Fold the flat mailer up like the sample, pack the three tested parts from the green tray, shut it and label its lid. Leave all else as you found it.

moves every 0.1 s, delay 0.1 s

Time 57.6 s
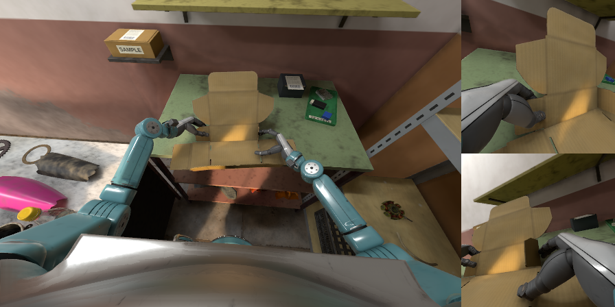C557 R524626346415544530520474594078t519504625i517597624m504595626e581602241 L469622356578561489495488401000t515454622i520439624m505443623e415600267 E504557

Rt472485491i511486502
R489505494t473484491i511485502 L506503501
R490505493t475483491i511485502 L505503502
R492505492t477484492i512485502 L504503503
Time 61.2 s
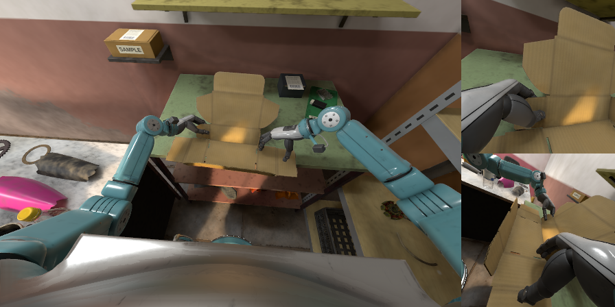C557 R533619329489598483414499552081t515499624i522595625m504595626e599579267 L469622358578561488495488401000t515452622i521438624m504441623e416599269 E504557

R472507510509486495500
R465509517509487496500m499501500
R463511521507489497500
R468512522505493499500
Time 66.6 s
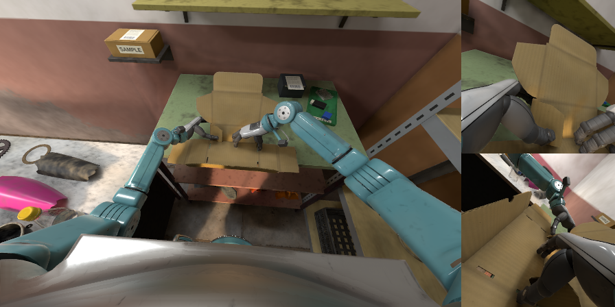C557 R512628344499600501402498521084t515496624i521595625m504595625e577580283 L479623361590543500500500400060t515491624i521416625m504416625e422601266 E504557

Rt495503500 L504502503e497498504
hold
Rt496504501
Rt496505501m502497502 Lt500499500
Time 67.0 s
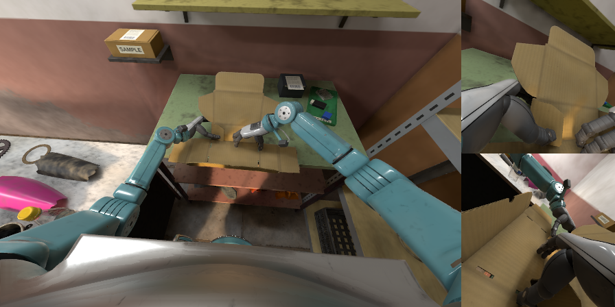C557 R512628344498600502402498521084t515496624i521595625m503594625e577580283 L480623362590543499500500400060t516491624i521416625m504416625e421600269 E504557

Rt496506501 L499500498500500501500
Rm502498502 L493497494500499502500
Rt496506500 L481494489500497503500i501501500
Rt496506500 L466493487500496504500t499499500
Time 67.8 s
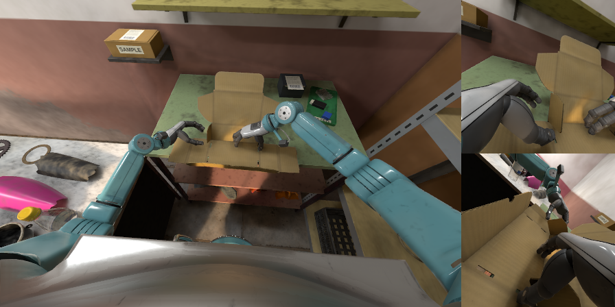C557 R512627344498600502402498522083t515497624i521595625m504595625e577580282 L461621351585552505506500400059t515490624i522417625m504416625e408601256 E504557

L474502458500505507500
Rt496508501 L477500457500509506500
Rm502498502 L483499466499508504500
Rm502498501 L490499481499505502500
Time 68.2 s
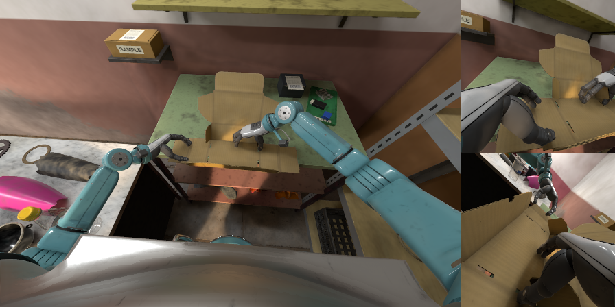C557 R512627344499600502402498522083t515497624i521595625m504595625e577580283 L450622333580561499498501400059t515490624i521417625m504416625e395597241 E504557

L496500493500503501500
Rt496508500 L499501499
hold
Rt496509500
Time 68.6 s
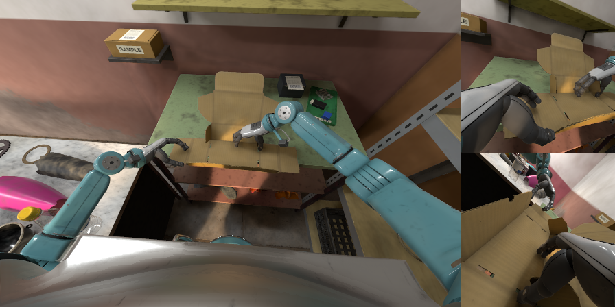C557 R513628344499600502402499522083t515498624i521595625m504596625e577580283 L448622329579562496495501400059t515490624i521417625m504416625e391595237 E504557

hold
Rm502497502
L499501500
Rm502496502 L497500496499501499500
Rt496509501 L494500485499501498500
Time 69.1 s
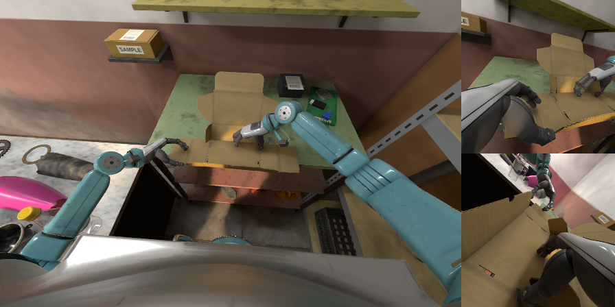C557 R513627344499600502402498522082t515498624i521595625m504596625e577580283 L448622329579562496495500400059t515490624i521417625m504416625e391595237 E504557

L492500469500500497500
L493501457500497498500
Rt498507501m501497501 L498502452500493499500e505490442
L509504458499491499500e516494447
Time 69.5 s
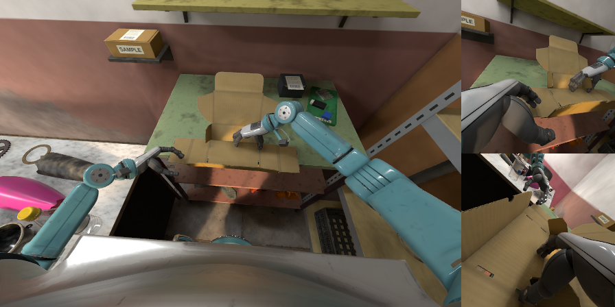C557 R513627344499600502402499521079t513501624i521595625m505595625e577580283 L445621317581559497496500400059t515490624i521417625m504416625e388592224 E504557

Rt499504501 L524504474499493500500e524503465
Rt500504501 L531504494500496500500
R504517497498499499500t500503501m501497501 L527503513500499500500
Rt501502501m500497501 L519501528500503500500
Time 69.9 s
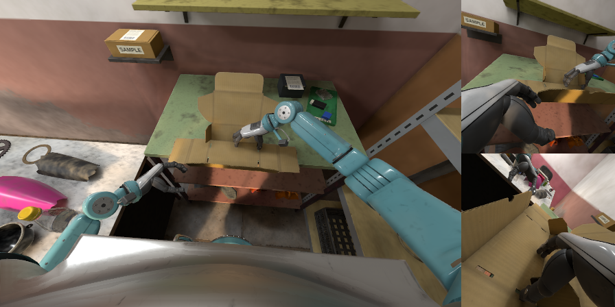C557 R512627344499600502402499521079t513502625i521595625m505595625e577580283 L453623305581559505506500400059t515490624i521417625m504416625e397593209 E504557

Rt501502500 L514498537499508500500
Rt502501500 L516495538499510500500i500499500
L524494531500510500500i501499500
Rt502501500m500498501 L526495520500508500500i501497500
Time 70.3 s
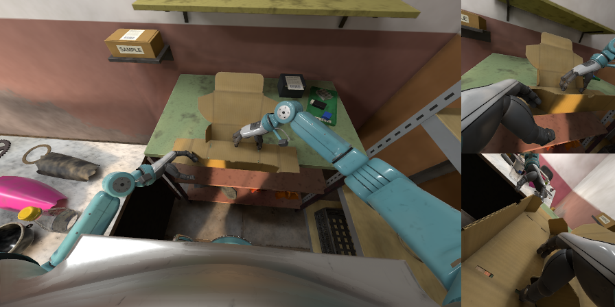C557 R512627344499600502402499521079t513501625i521595625m504594625e577579283 L461622317581559498497500400058t515490624i520418625m504416625e399599226 E504557

Rt503501500 L520497510
Rt503500500m500499501 L511500504i501497500
hold
Rt504499500 L501501501
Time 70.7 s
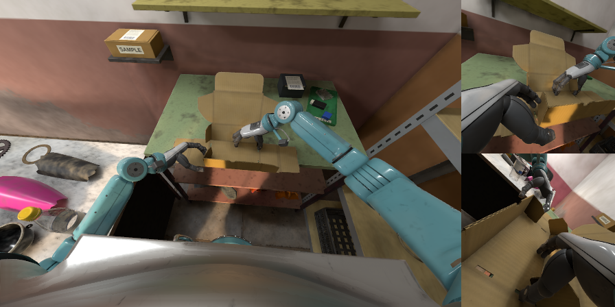C557 R512628344499600502402499520079t513501624i521595625m504594625e577579283 L469620323580559492490500400059t515490624i521416625m504416625e402601235 E504557

hold
hold
Rt505498501 L502501501t500495500i500505500m500504500
R504516496m500500502 L504502500m500505500
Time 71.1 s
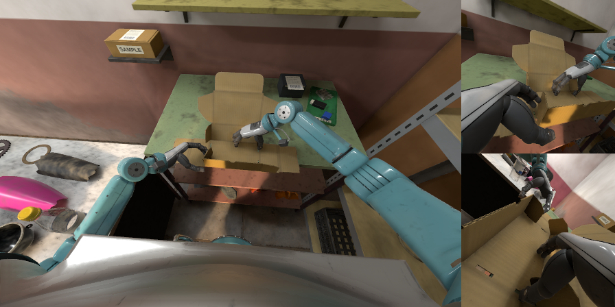C557 R512628344499600502402499520080t513500624i521595625m504594625e577579283 L469620323580559492490500400059t515490624i522415625m504417625e402601235 E504557

L510503498t500495500i500505500
Rt505497500 L515505496501500500500t500496500i500505500m500505500
Rt506497500 L517505494502500498500t500496500i500505500m500505500
R505517496m499501501 L515505493504501496500t500496500i500499500
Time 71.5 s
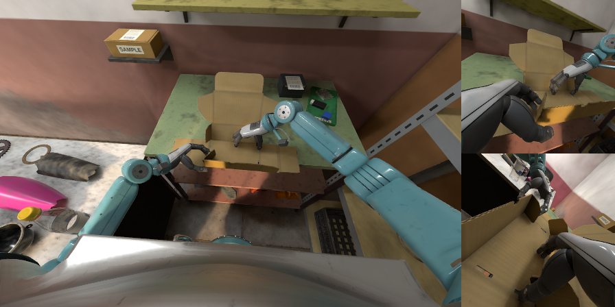C557 R512627344499600502402499520079t514500625i521595625m504594626e577579283 L472621321581559493491500400049t515485624i521420625m504422625e404602234 E504557

Rt506496499m499502501 L512504493505501495500t500496500m500504500
L510504494505500495500t500496500i500497500m500504500
Rt507496499 L507503498t500496500m500499500
Rt506496499m499503501 L504502501501500499500t500496500
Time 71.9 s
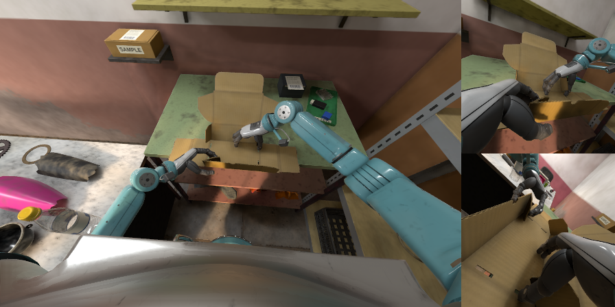C557 R512627344499600502402498520080t514500625i521595625m504594625e577580283 L478622318584554496490508401042t515480624i521420625m504427625e407603230 E504557

L502501503t500496500
Rt506495500 L501501503t500496500
L501501503t500496500
Rt507495500m500503501 L501501503t500497500
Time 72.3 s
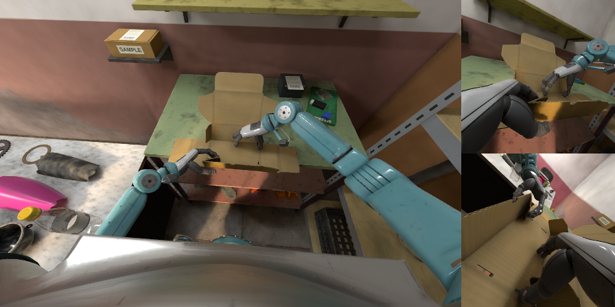C557 R512628344499600502402498520080t515500624i521595625m504594625e577580283 L479623319585553497490509401038t516475624i521420625m504425625e407603230 E504557

Rm500504501 L502501503t499497500
L501500503t499497500
Rt507494500 L501500503t500497500
Rt507494499m499505500 L501501504t500497500
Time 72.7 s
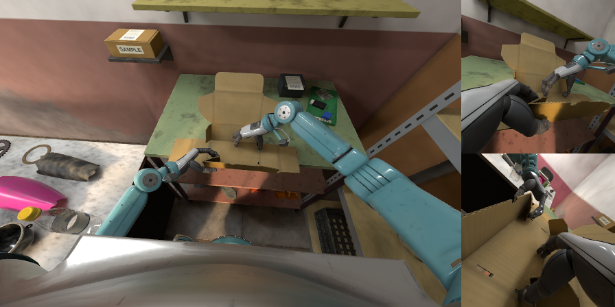C557 R512628344499600502402498520080t515500625i521595625m504594625e577580283 L479623320585553497490509401034t515471624i521420625m504425625e408604231 E504557

Rt507493499 L501501504t500497500
Lt500497500
Rm499505501
L500501502t500497500
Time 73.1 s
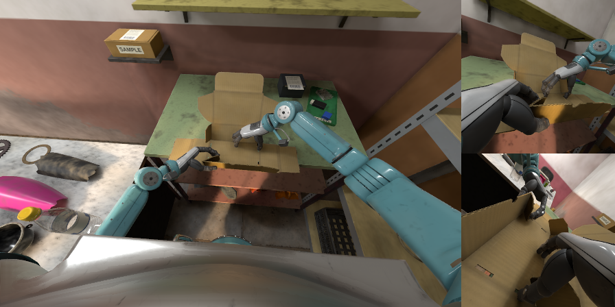C557 R512628344499600502402498520080t516500625i521595625m504594624e577580283 L479623320585553497490509401031t515468624i521420625m504425625e408604232 E504557

Rt506492499 Lt500499500
Rm499506502 L501501502t500496498i500504500m500501500
Lt501491497i499507500m500503500
Rt506491499 L501500502t500494498i499505500m500502500
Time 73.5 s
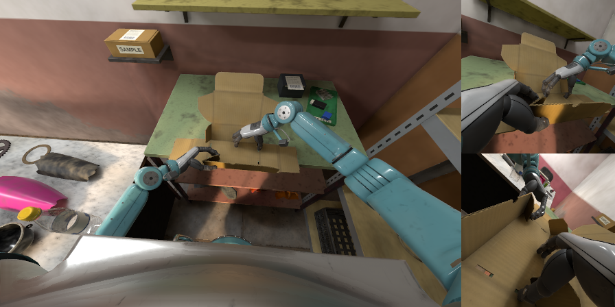C557 R512628344499600502402498520080t516500625i521595625m504594625e577580283 L479623321585553496490509401029t515467624i521421625m504425625e408604232 E504557

Lt500494499i500504500
Rt505491498m499507501 Lt500495499m500502500
Rt505490498 Lt500494498i500503499
Lt500493498i500504499m500502500
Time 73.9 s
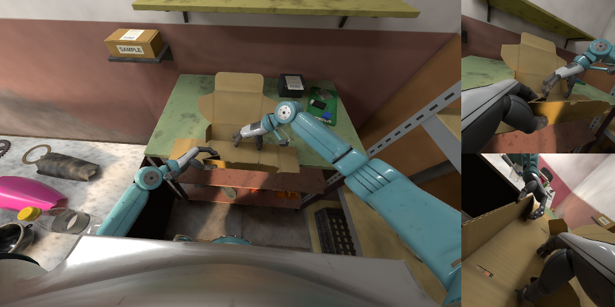C557 R512628344498600502402498520080t516500625i521595625m504594625e577580283 L479623321585553496490509401023t515464624i521425625m504428625e408604232 E504557

hold
Rt505490498m499508501 Lt501492498i500504500m500502500
Lt501491497i500504499m500502499
Rt505489498
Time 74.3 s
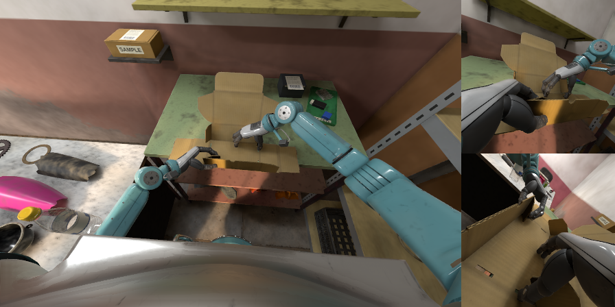C557 R512628344498600502402498520080t515500625i521595625m504594625e577580283 L479623321585553496490509401019t515462623i521427625m504430625e408604232 E504557

Lt501490497i500505499m500502499
Rm499509501 Lt501490496i500506499m500502499
Rt505489498 Lt501489496i500506499m500503500
Rt505488498
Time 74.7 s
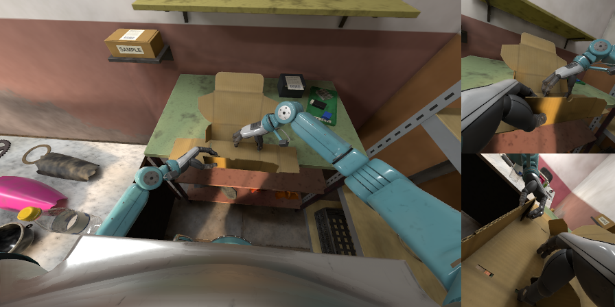C557 R512628344498600502402498520080t516500624i521595625m504594625e577580283 L479623321585553496490509401010t515457622i521432624m504432623e408604232 E504557

Lt501491497i500504499m500502500
Rt504488498m499510500 Lt501491497i500504499m500502500
Lt501493498
Rt504487497m500510500 Lt501497499i500502500m500501500
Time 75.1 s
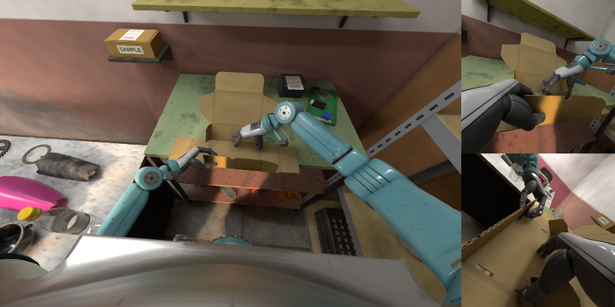C557 R512628344498600502402498520080t516500625i521595625m504594625e577580283 L479623321585553496490509401006t515455621i521433624m504435624e408604232 E504557

Lt500501500i500499500m500499500
Lt500502500m500497500
Rm500506501 Lt500502499i500498500m500496500
Rt504489498m500504501 Lt500501499i500498500m500496500
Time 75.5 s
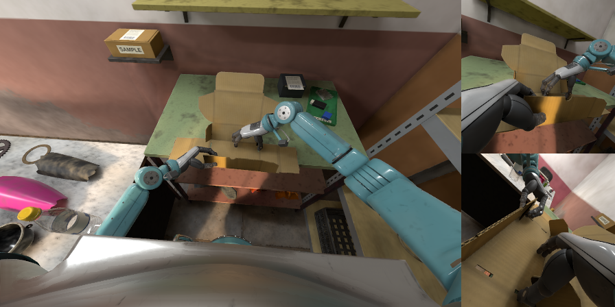C557 R512628344498600502402498520084t516499624i521595625m504599625e577580283 L479623321585553497490509401010t515458622i521432624m504434624e408604232 E504557

Rt504490498m500503501 Lt500504499i500495500m500495500
Rt504491498m501501501 Lt500520501i500486501m500489501
Rt504492498m501500501 Lt501527502i500483501
Rt505493498m501499501 Lt501521502i500484500m500494501
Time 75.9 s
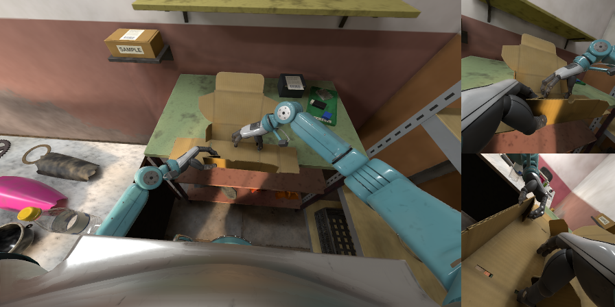C557 R512628344498600502402498520085t516498624i521595625m504600625e577580282 L479623321585553497490509401032t515470623i521421625m504425624e408604232 E504557

Rm501498502 Lt500509501i500492500m500499501
Rt506495499m501497502 Li500502500
Rt505496499m500496502 Lt500499500i500507500
Rm500495502 Li500508500
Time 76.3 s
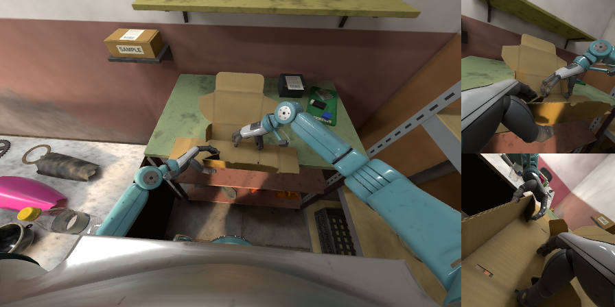C557 R512628344498600502402497520085t516498623i521595625m504600625e577580282 L479623321585553497490509401053t515485624i521413625m504422625e408604232 E504557

Rm500494501 Li500506500
Rt504496500m500493502 L498501501i500505500
Rm500492502 L495501502
Rt504497500m500491502 L490501504499500502500
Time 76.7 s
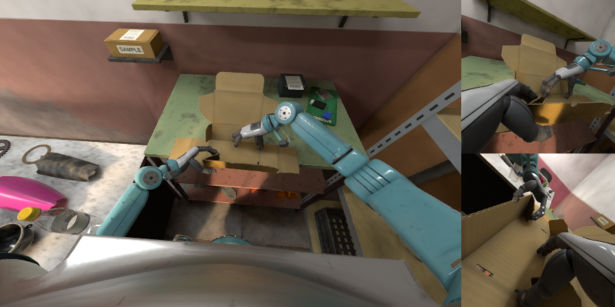C557 R512628344497600502402497520085t516498622i521595625m504600625e577580282 L479623321585553497490509401049t515484624i521419625m504422625e408604232 E504557

Rm500490501 L485500506499500503500
Rt504498500m501489501 L481500508500500504500
Rm501488501 L480500508500499504500
Rt503499500 L478500508501498505500e492496501
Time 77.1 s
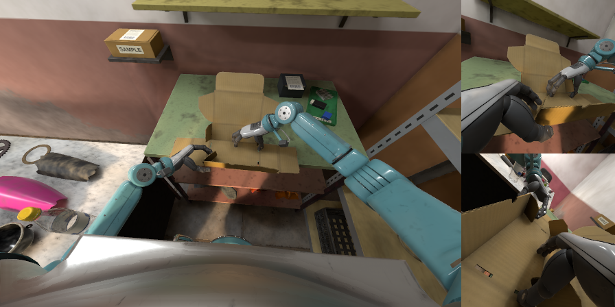C557 R512628344497600502402497520085t516497623i521595625m504599625e577580282 L473623323583556496490508401048t515484624i521421625m504422625e404602234 E504557

Rt503500500m501487501 L476499509502497506500
L478499515503495506500
Rt503501500m501486501 L483500522503494506500
Rt503502501m501485501 L493500530503494506500
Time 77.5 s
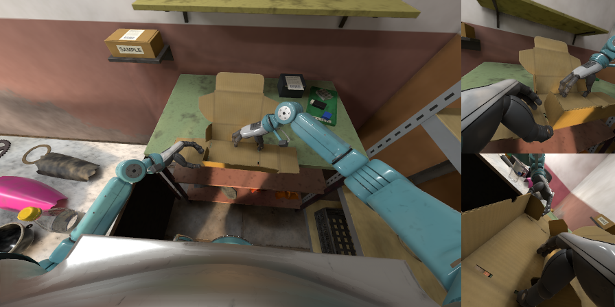C557 R512628344497600502402497520086t516497622i521595625m504599625e577580282 L463623328578563502494510401048t515484624i521422625m504422625e400601235 E504557

Rt503503501m501484501 L502500536503494506500
L513501529503495505500
Rm500485500 L523501516
L530501506
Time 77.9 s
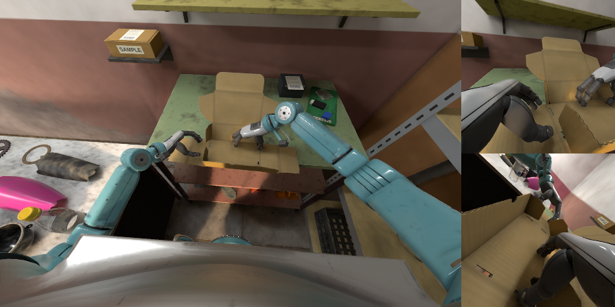C557 R512628344497600502402497520083t516498623i521595625m505596625e577580282 L463623340572568511501514401048t515484624i521422625m504422625e406603243 E504557

Rt502503500 L533501501
L532503499
Rt503504500m500490501 L529505498
Rt503504501 L519510499i500501501
